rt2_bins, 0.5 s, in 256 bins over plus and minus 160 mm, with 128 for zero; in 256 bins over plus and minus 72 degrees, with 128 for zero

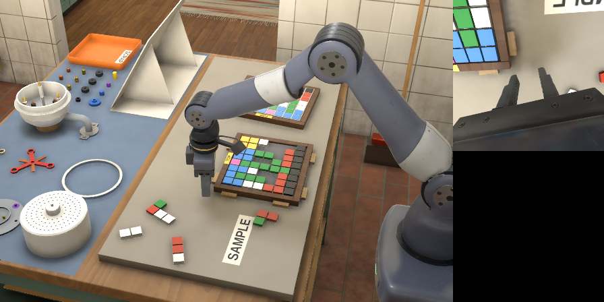R 603 -40 73, -1 -1 -100, -23 97 0, 37. Base. Camera 276 1036 1035, 20 -77 -61, -97 -25 0

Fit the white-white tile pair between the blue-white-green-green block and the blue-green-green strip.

0 186 198 127 128 127 145 170 128 128 128
